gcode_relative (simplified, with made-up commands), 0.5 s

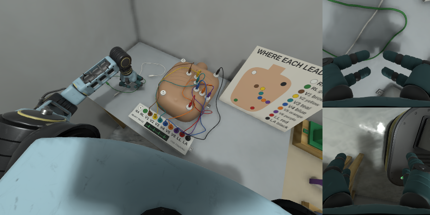R -52 -290 429, -5 0 -100, -5 100 0, 112, tips 19 -66 131, 19 66 131, -19 66 131, -19 -66 131. L 464 329 823, 13 5 -99, 34 -94 0, 20, tips 19 18 109, 19 -18 109, -19 -18 109, -19 18 109. Base. Head 20 62. Camera 111 22 1359, 44 16 -88, 33 -94 0

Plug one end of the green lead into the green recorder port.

T2 G91 G1 X-6.2 Y42.9 Z0.3 A-0.3 B1.6 C-26.5 S20.4
